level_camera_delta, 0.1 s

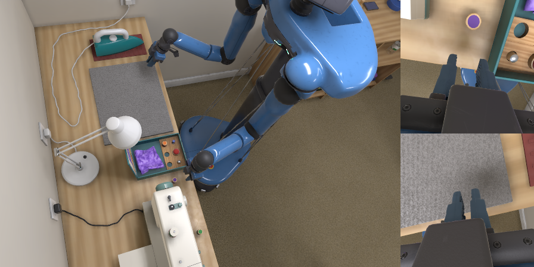R -17 1356 967, -40 91 -8, -21 0 98, 14. L 203 1398 378, -17 98 -4, -29 -1 96, 32. Base. Camera 2375, 17 91 39, 98 -19 0

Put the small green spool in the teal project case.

R500500500500500500500 L521501453499500500500 B500500500
